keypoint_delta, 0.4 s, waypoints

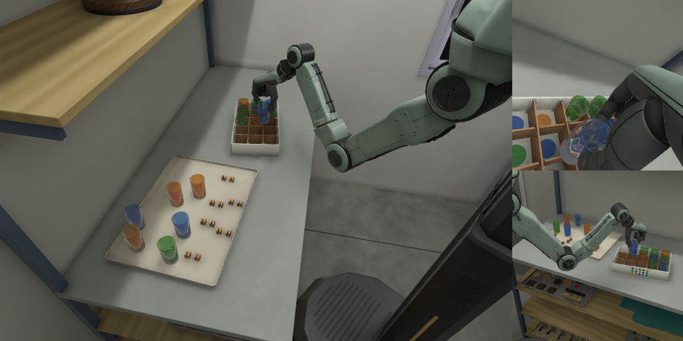R 38 645 1034, -2 100 1, -73 -2 68, 26, tips 20 24 149, 20 85 150, 8 54 76, -13 51 68. Base. Camera 817, 1 69 72, 100 -1 0

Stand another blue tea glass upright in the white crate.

R530502550490501512515501494t501513498i502486497m500500500r500500500 B500500500
